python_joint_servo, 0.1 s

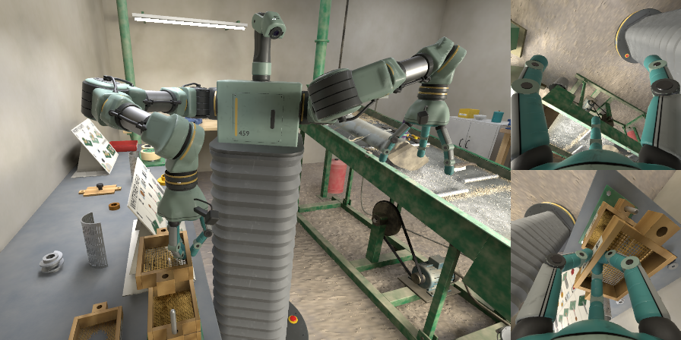R joints 97 22 -103 87 -112 96 -80, 541 -95 220, 0 -1 -100, 42 -91 1, 3, tips 0 -13 146, 5 5 145, -5 6 144. L joints 99 -9 67 125 20 132 101, 293 433 381, 0 0 -100, 0 -100 0, 142, tips 0 82 147, 71 -41 147, -71 -41 147. Torso joints 496. Base. Camera 1009 94 572, -94 -10 -33, -11 99 3
right.servo_j([1.689, 0.386, -1.805, 1.523, -1.959, 1.667, -1.388])
right.gripper.move(0.003)
right.move_thumb(0.000, -0.013, 0.146)
right.move_index(0.005, 0.005, 0.145)
right.move_middle(-0.005, 0.006, 0.144)
left.servo_j([1.723, -0.150, 1.163, 2.182, 0.347, 2.308, 1.754])
left.gripper.move(0.142)
left.move_thumb(0.000, 0.082, 0.147)
left.move_index(0.071, -0.041, 0.147)
left.move_middle(-0.071, -0.041, 0.147)
torso.move(0.496)
base.move(0.000, 0.000, 0.000)

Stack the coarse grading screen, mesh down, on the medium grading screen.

right.servo_j([1.689, 0.379, -1.801, 1.527, -1.960, 1.668, -1.377])
right.gripper.move(0.022)
right.move_thumb(0.000, 0.012, 0.130)
right.move_index(-0.021, -0.012, 0.122)
right.move_middle(0.020, -0.011, 0.122)
